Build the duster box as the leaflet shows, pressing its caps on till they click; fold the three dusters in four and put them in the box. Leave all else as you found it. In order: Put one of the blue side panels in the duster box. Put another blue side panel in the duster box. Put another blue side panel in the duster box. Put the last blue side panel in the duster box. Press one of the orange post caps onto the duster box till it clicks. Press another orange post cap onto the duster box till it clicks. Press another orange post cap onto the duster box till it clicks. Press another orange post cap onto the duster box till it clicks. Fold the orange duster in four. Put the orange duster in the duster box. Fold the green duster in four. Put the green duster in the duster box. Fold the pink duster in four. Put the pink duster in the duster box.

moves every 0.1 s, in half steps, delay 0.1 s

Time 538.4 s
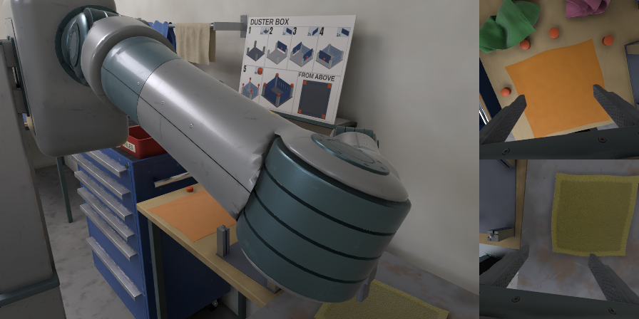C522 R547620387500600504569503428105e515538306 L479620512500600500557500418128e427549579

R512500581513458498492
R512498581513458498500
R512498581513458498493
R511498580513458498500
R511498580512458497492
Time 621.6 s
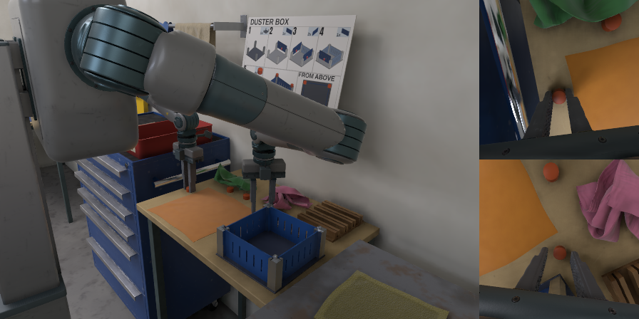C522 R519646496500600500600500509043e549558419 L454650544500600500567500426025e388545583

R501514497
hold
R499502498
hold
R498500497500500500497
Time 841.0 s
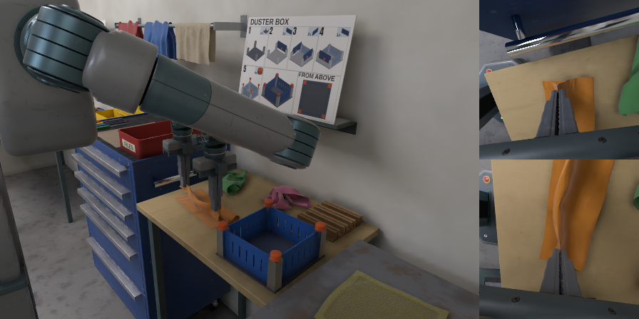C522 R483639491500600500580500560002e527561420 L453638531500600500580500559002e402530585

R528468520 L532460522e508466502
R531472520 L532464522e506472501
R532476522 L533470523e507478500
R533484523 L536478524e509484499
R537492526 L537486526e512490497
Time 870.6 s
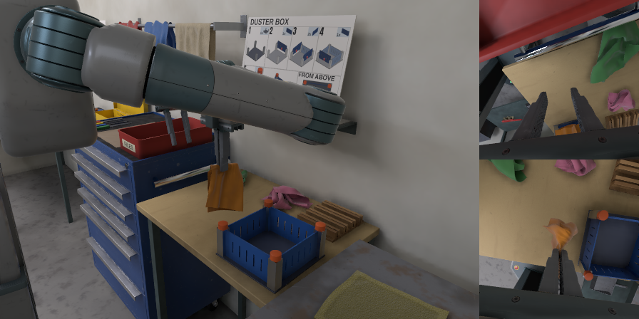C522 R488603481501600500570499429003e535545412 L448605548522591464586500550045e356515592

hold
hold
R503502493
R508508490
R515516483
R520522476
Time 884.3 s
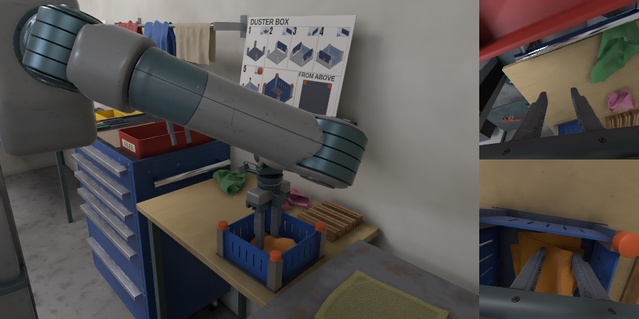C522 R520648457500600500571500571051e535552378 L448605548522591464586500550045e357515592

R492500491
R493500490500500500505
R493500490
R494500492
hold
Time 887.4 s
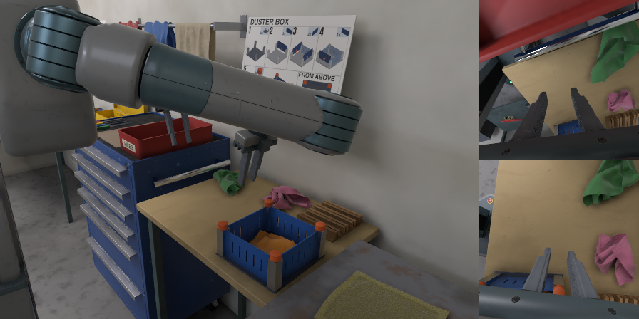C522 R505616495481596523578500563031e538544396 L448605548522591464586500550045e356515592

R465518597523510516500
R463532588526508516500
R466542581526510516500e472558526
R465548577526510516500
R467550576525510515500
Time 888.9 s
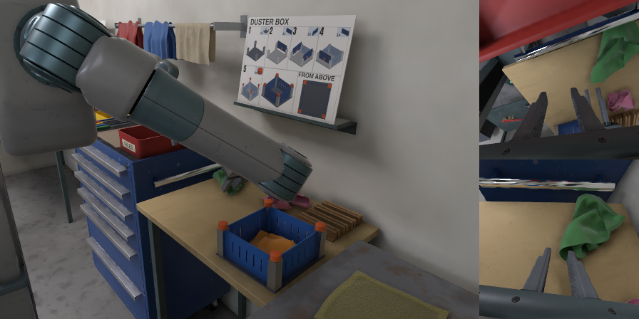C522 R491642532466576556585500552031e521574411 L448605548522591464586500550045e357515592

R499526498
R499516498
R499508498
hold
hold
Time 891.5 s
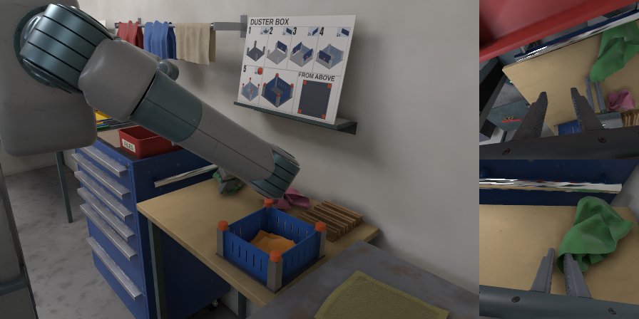C522 R486647540466576556585500552018e517577419 L448605548522591464586500550045e356515592

hold
R498496497500500500494
R498496497500500500494
hold
R499498496
R499498496
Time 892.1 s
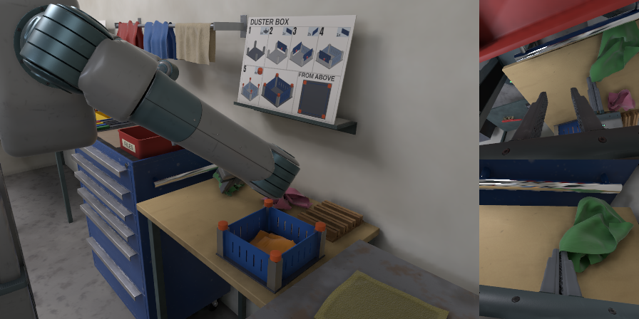C522 R486647540466576556585500552002e517577419 L448605548522591464586500551045e356515592

hold
hold
hold
hold
hold
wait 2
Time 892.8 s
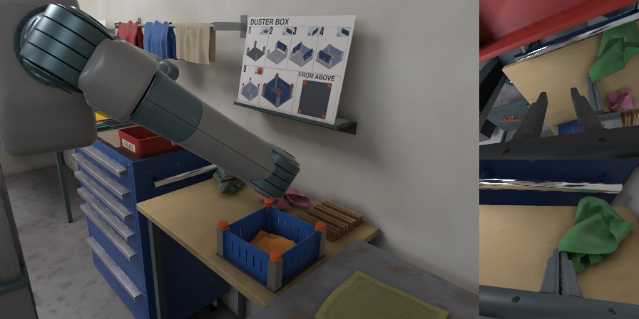C522 R486647540466576556585500552002e517577419 L448605548522591464586500550045e356515592

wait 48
R499496496
hold
hold
hold
hold
hold
R499492496 L499498496497500499500
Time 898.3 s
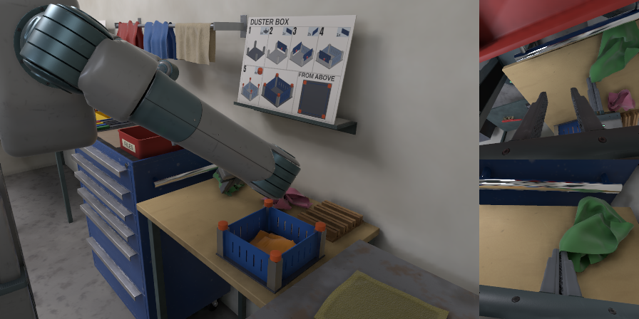C522 R486647539466576556585500552002e517577419 L448605548522591464586500550045e356515592

R498484494 L499498496496498498500
R498468489 L500496493493498497500
R497452488 L500494490491496494500
R498438482 L501494484487496492500
R496430481 L501494484486496490500
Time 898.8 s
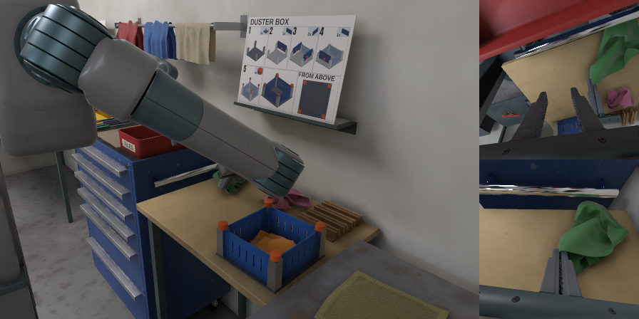C522 R486642538466576556585500552002e519575418 L448605547524588460586500552045e355516592

R497424478 L500494483486496490500
R497422478 L500494483486496490500
R496420473 L502494482486496490500
R497416471e530458480 L504494481483496490500e486510497
R498414462500496500500 L503496479486496490500
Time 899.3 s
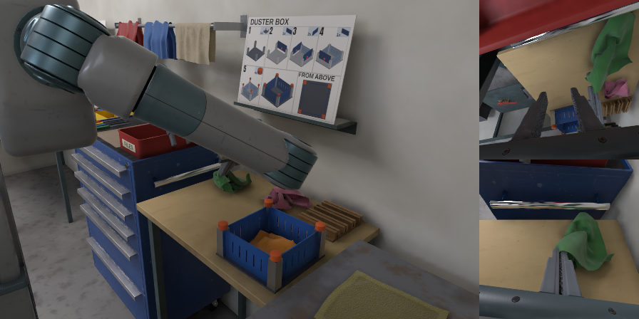C522 R485626534467576556586499552002e524569413 L449604544531582452584500554045e350518591

R500412454 L504496478486494490500
R499410450498494501500 L505496475487494492500
R499406445 L505494475487494492500
R499406445497494499500 L505494475489496491500
R500406444 L504496473489496491500
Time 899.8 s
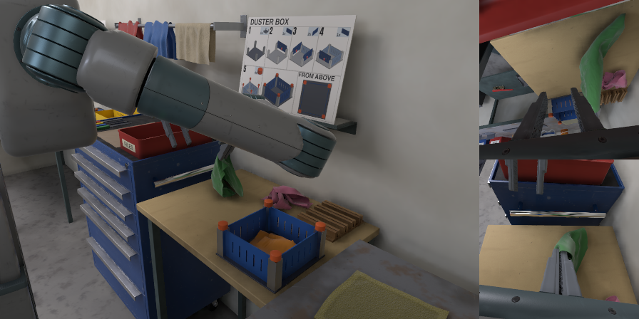C522 R485608525465576555584500554002e531559407 L450604540538574445582500557045e347520591

R500406444497494499500 L504494473486496490500
R500406444497494499500 L504494473486496490500
R499406445e525440469 L504494473486496490500
R499410442497494499500 L505496472489496491500
R500410444 L507494471489494491500
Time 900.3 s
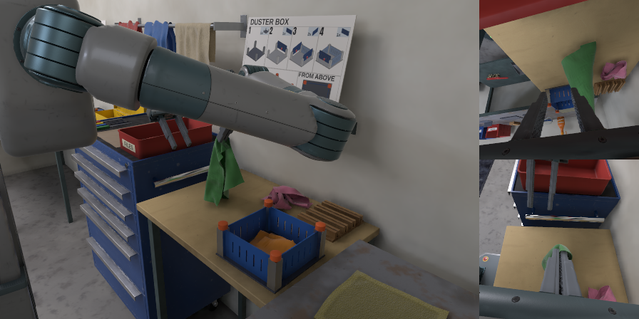C522 R485588514464577552582500557002e537548399 L451603535545566440580500560045e344524590

R500412444499496498500 L509494470488494489500
R502416446499496498500 L510494469486496490500
R502418446 L510494469485496489500
R502418446498496501500 L510494469485496489500
R502420446498496501500 L510494469488494489500
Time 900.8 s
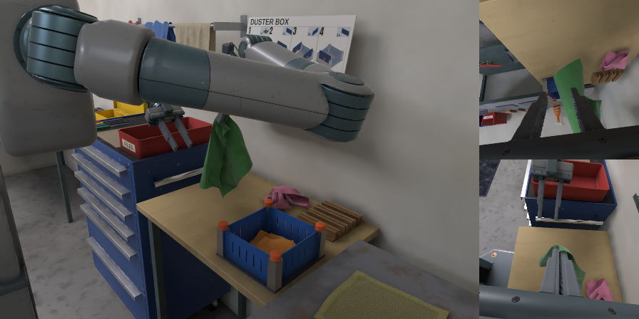C522 R486571503464578551581499559002e540537392 L453602529551557436578500562045e343528589

R501424448 L510494472488496489500
R498434455499496498500 L509496474489496491500
R500450464 L508496480
R499464477 L504496485494498495500
R500480486
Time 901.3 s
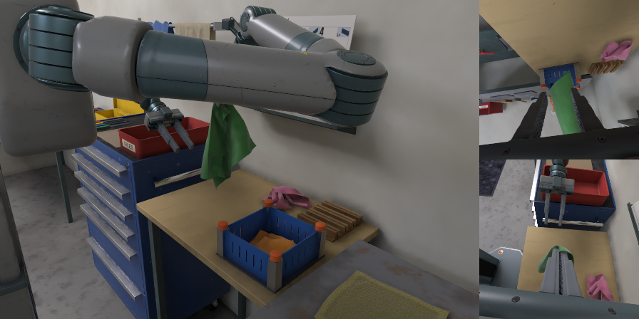C522 R486557494463579549580499560002e542528385 L455602524556548433576500564045e342533588

hold
hold
hold
hold
hold
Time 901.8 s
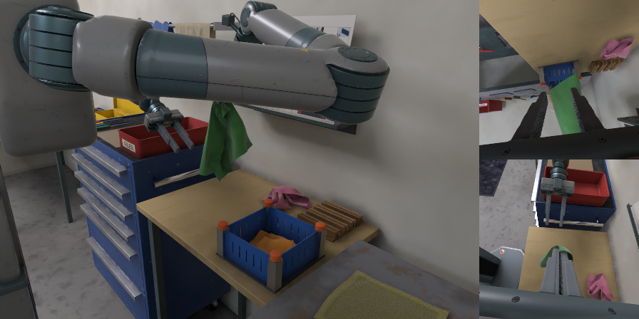C522 R486555493463579549579500561002e542526384 L455602523557546432576500565045e342534588

hold
hold
hold
hold
hold
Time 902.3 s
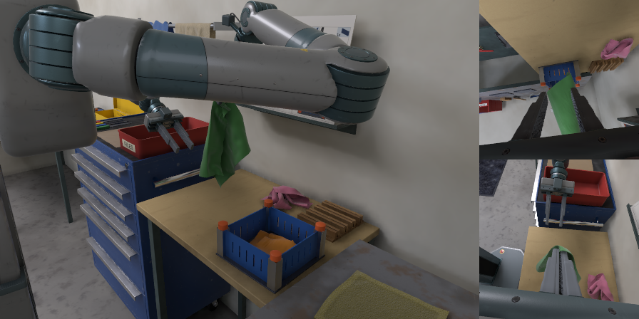C522 R486555493463579549579500561002e542526384 L455602523557546432576500565045e342534588

hold
hold
hold
hold
hold
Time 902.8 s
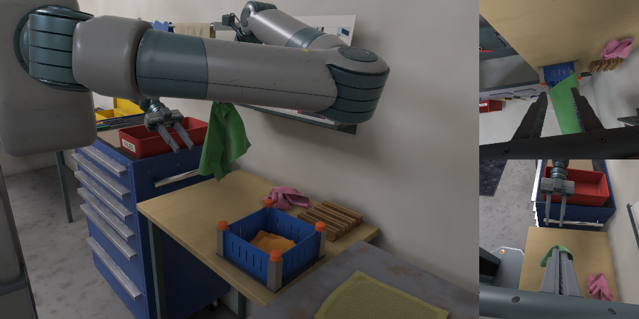C522 R486555493463579549579500561002e542526384 L455602524557547432576500565045e342534588

hold
hold
hold
hold
hold
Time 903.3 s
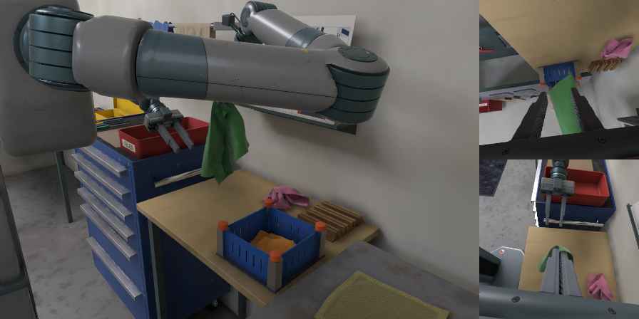C522 R486555493463579549579500561002e542526384 L455602524557547432576500565045e342534588

hold
hold
hold
hold
hold
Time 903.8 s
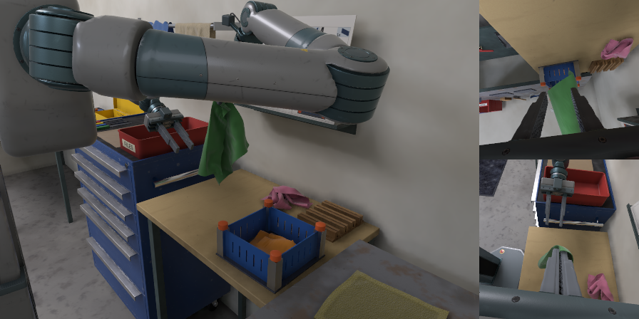C522 R486555493463579549579500561002e542526384 L455602524557547432576500565045e342534588

hold
hold
hold
hold
hold
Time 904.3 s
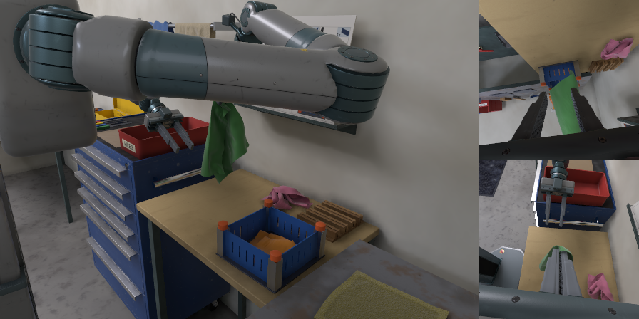C522 R486555493463579549579500561002e542526384 L455602523557547432576500565045e342534588

hold
hold
hold
hold
hold
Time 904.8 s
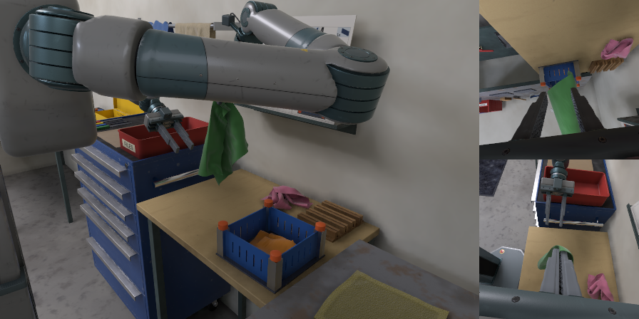C522 R486555493463579549579500561002e542526384 L455602523557547432576500565045e342534588

hold
hold
hold
hold
hold
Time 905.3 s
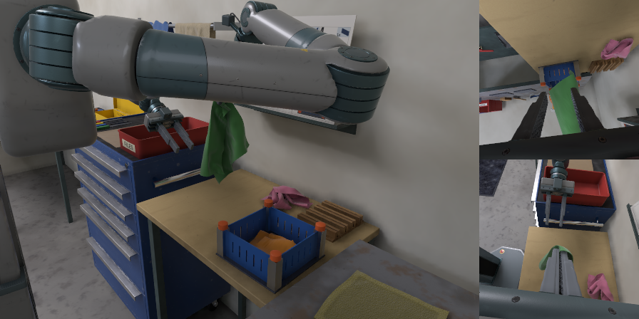C522 R486555493463579549579500561002e542526384 L455602523557547432576500565045e342534588

hold
hold
hold
hold
hold
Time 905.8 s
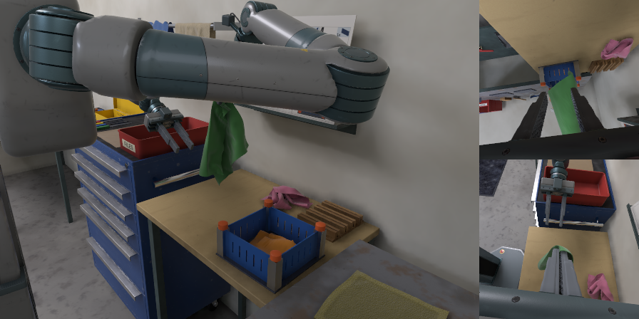C522 R486555493463579549579500561002e542526384 L455602523557547432576500565045e342534588

hold
hold
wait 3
R498498497500496500500 L501498497
R497498495500492500500 L503494498
R493498493500486500500 L506490498500502500500
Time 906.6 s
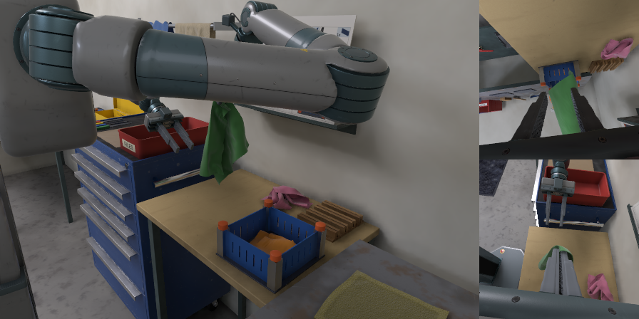C522 R486555493463579548579500562002e542526384 L455602523557547432576500565045e342534588

R490500490500480500500 L509486499500504500500
R488500489499472498500e502498513 L509484499500506500500
R487500487499468498500e501500519 L512480499500506500500e522490507
R485500486499464498500 L513478501502508499500e526490506
R484500484499464498500 L513478501502508499500
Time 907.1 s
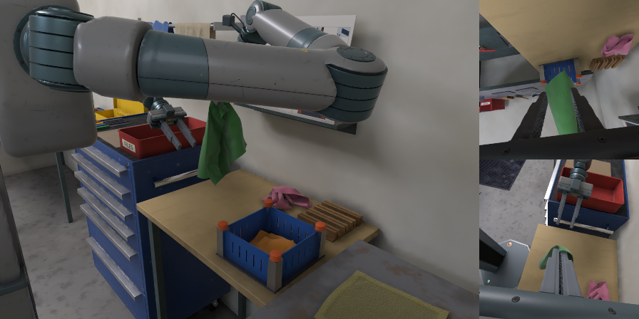C522 R484556491455580541567500574002e542527387 L457599524555546431578500562045e344533589

R486500483499464498500 L513478501500508500500
R487500485499464498500 L513478498500506500500
R487500485499464498500 L514478500500506500500
R487500485499464498500 L514478500500506500500
R487500485499464498500 L514478500500508500500
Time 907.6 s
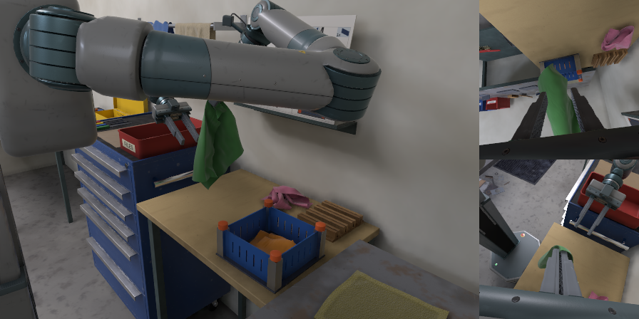C522 R482556488447580527545500589002e542528392 L460595524551547428582500558045e348531590

R487500485499464498500 L516478499500508500500
R486500483499464498500 L518476498500508500500
R486500483499464498500 L519476496500508500500
R486500483499464498500 L521476495
R487500485501464497500 L520478494502508499500
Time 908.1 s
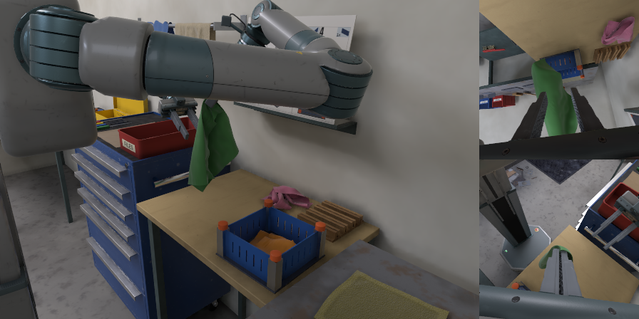C522 R479556486443581512521500598002e541528400 L464590525547546425585500553045e353530591

R487502485501462497500 L522478493502508499500
R487502485501462497500 L523476494500508500500
R487500485501464497500e494492538 L523476494500508500500
R487500485499464498500 L523478494500508500500
R489500483501464497500 L522478493500508500500
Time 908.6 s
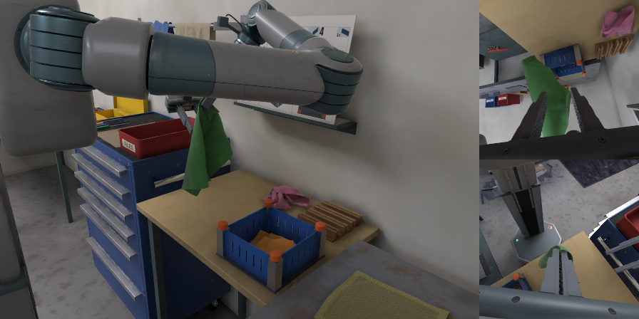C522 R477557483443582497494500600002e540528408 L469586524543546422588500548045e359529591

R489500483499464498500 L522476493500508500500
R489500483501468497500 L522478493
R491500487500472500500 L518480495500506500500
R492500488500478500500e494492523 L514486495
R494500492500484500500e497488514 L509490496
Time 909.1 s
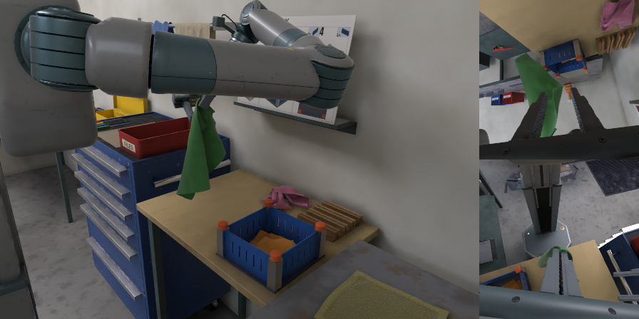C522 R475557481446583483471500596002e538527415 L473582523539546420590500544045e365529592

Re498486511 L505494497502502499500
hold
R499498496 L499496496
R499498496
hold
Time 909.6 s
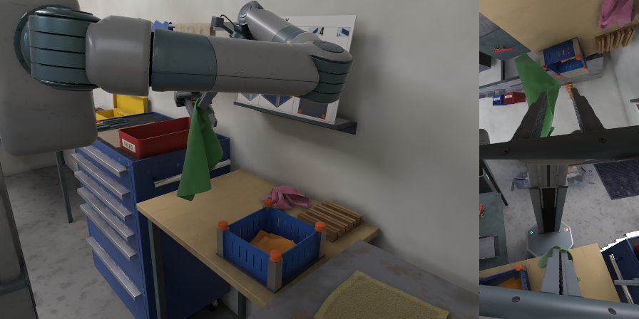C522 R474557480447583480465500594002e538525417 L474581523538547420590500543045e367528592

hold
hold
hold
hold
hold
